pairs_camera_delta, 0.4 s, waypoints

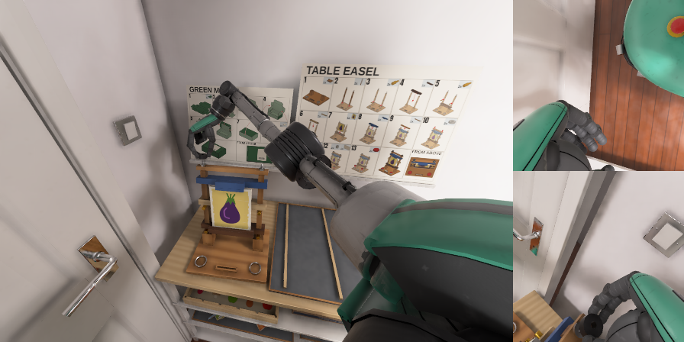R -187 -61 597, -3 93 37, -99 2 -14, 20, tips 16 28 125, 24 64 126, 7 63 125, -11 43 56, -22 42 51. L -301 980 253, 26 95 -16, 51 -28 -81, 25, tips 15 -27 124, 21 -67 126, 4 -66 125, -12 -68 122, -27 -70 109. Base. Head -36 31. Camera 1451, 1 -85 -53

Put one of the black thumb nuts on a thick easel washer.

R: position x=-2 y=+12 z=+5 rotation rx=-0.8 ry=+0.0 rz=+0.0 grip=-15 thumb thumb_x=+2 thumb_y=+21 thumb_z=-6 index index_x=-1 index_y=-12 index_z=-4 middle middle_x=+0 middle_y=-8 middle_z=-3 ring ring_x=+0 ring_y=+0 ring_z=+0 little little_x=+0 little_y=+0 little_z=+0 | L: position x=+0 y=+0 z=+0 grip=+1 thumb thumb_x=+0 thumb_y=+0 thumb_z=+0 index index_x=+0 index_y=+0 index_z=-1 middle middle_x=+0 middle_y=+1 middle_z=+0 little little_x=+0 little_y=-1 little_z=+0 | base forward=+0 left=+0 turn_left=+0.0 | head pan=+0.1 tilt=+0.0
